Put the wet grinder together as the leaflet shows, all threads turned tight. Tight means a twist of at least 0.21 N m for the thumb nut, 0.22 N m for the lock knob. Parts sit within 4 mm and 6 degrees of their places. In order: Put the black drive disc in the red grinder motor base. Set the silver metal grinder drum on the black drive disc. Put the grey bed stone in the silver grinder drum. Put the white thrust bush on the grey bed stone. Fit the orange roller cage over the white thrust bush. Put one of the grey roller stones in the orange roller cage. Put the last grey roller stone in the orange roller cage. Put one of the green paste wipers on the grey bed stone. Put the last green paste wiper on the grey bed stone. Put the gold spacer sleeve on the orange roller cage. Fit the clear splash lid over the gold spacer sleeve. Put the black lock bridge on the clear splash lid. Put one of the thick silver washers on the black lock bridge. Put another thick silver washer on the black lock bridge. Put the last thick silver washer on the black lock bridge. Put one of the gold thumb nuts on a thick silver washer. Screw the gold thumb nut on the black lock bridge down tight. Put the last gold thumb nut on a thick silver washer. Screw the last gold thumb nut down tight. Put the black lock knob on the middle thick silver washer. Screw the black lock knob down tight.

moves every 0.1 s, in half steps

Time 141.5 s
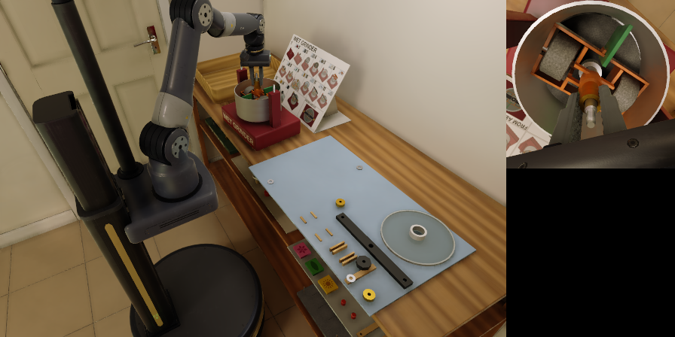C541 R490657561500600500401500517022e451565494

R499500497500500500514
hold
hold
hold
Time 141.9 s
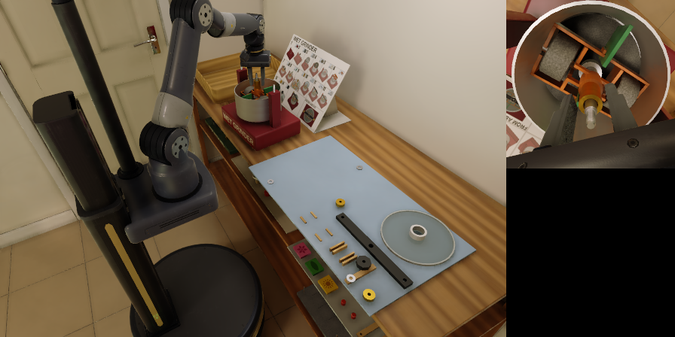C541 R490657561500600500401500517036e451566494

hold
R499498497
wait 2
R499484497
R501466496
R501446484500498500500
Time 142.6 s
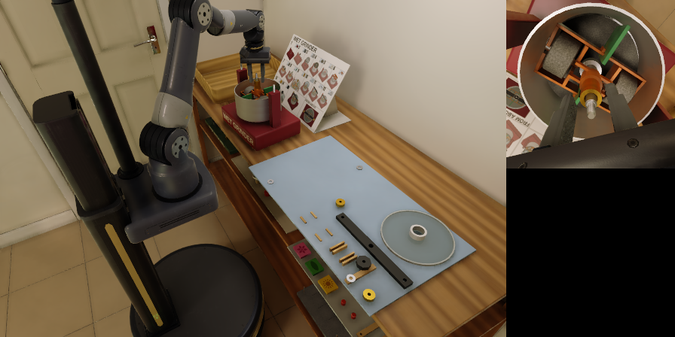C541 R490652561500600500401500517036e450565493

R503438468498496499503
R508448435497490501500
R514470405494486501500
R517480390494484501500
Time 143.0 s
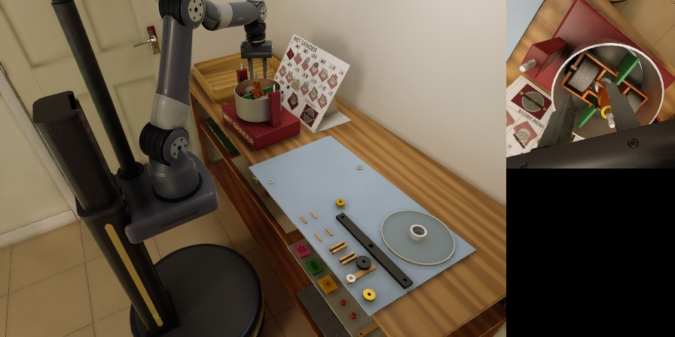C541 R493643546499600497400500509039e447559483

R518486391494484501500
R527490390493482500500
R534496393493482500504
R541502397493482500500
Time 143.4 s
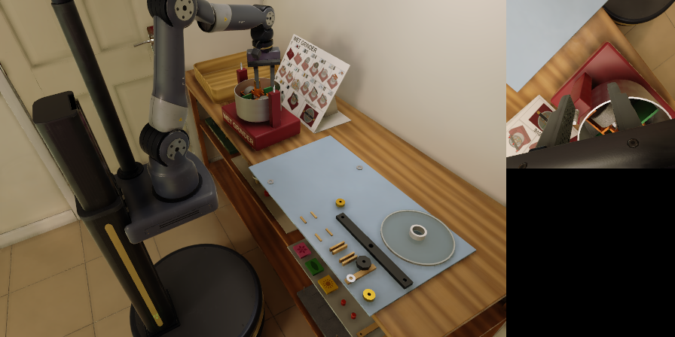C541 R499641523500600493400499496043e444553471

R546506401494482498503
R550512406494482498500
R556518407493482500500
R564524413491482499500
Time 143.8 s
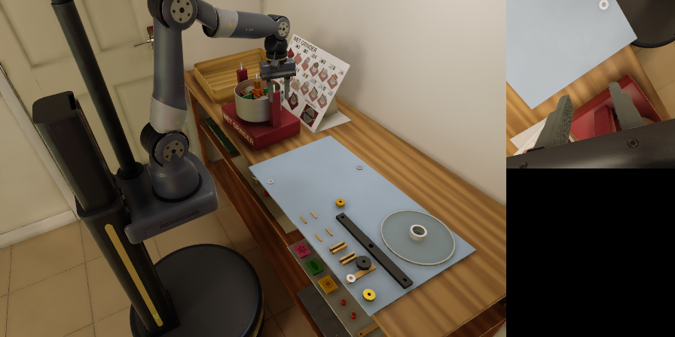C541 R511645503501599489402499482044e446552465

R567528415492482497503
R568530418494484498500
R568532421494484498500
R570532422493482495500
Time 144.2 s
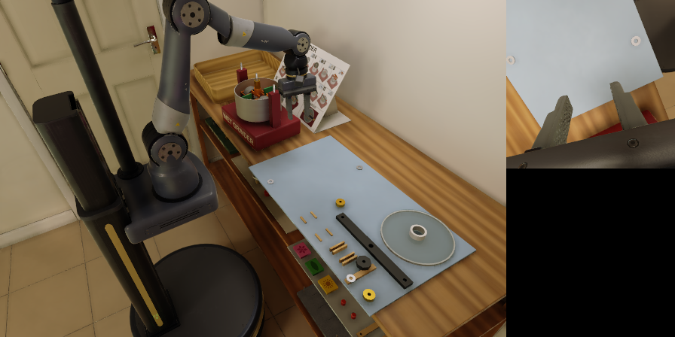C541 R526652485504599485405499469047e454555463

R570532422493482495503
R570530422495482497500
R570530422495482497500
R570530422493484495500
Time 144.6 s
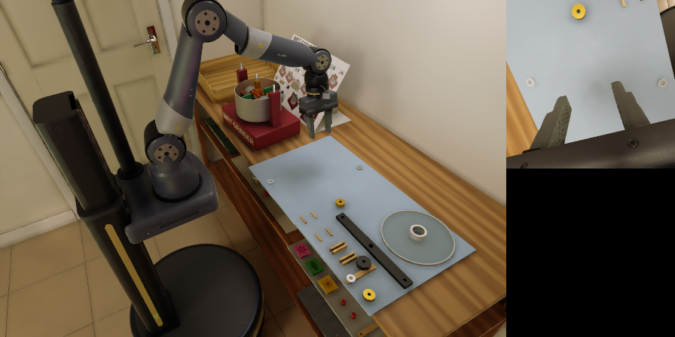C541 R541659468508598482410500456050e464559460

R572530423493484495503
R572530423495482497500
R570530422495482497500
R570532422493482495500
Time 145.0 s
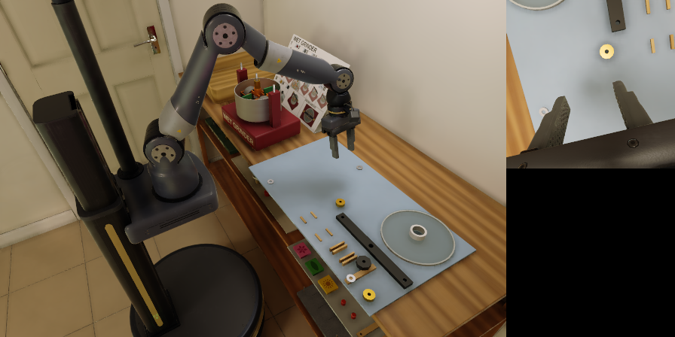C541 R557665451513597480416499445053e475565455

R570532422495482494503
R569530424495482494500
R569528424496484495500
R571530425496484495500
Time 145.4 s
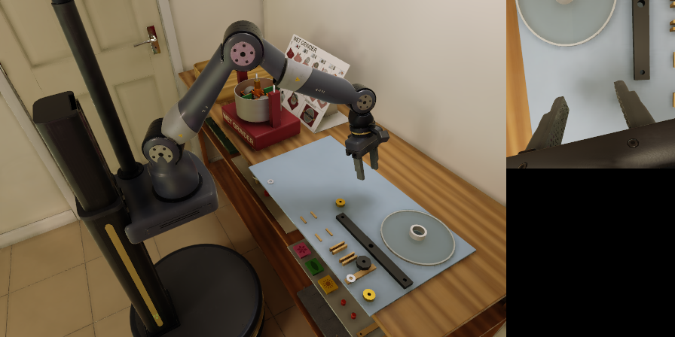C541 R573672435519596479424500435056e486573448

R572530423495482494503
R569530424495482494500
R568530425496484495500
R568530425496484495500
